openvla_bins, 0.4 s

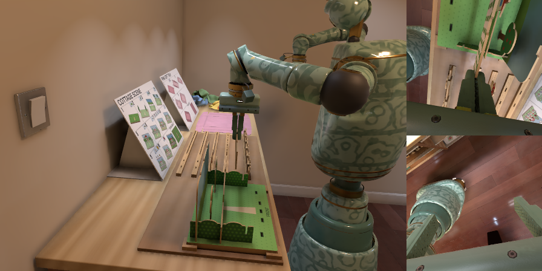R 477 -259 1523, -3 95 32, 39 -28 88, 110. L 99 -1 863, -3 94 33, -99 -7 9, 2. Base. Camera 461, 3 -95 -32

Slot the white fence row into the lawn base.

128 128 128 128 128 128 255 136 152 60 128 128 128 0 128 128 128
